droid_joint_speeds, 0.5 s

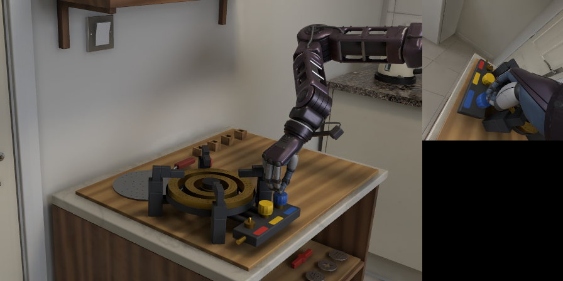R joints 35 85 -58 119 -140 51 -112, 426 -358 101, 1 3 -100, 97 -25 0, 0, tips 14 38 102, 19 47 104, 5 46 103, -8 34 54, -18 33 49. Torso joints 757. Base. Camera 1424 184 613, -75 -56 -34, -61 79 5

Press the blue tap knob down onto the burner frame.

[-0.05, -0.05, -0.03, -0.06, -0.08, -0.05, 0.04, 0.94, -0.004, -0.033, 0.013, 0.003, 0.013, 0.005, 0.000, 0.014, 0.009, 0.000, 0.000, 0.007, -0.002, 0.001, 0.005, 0.000, 0.000, 0.000, 0.000]
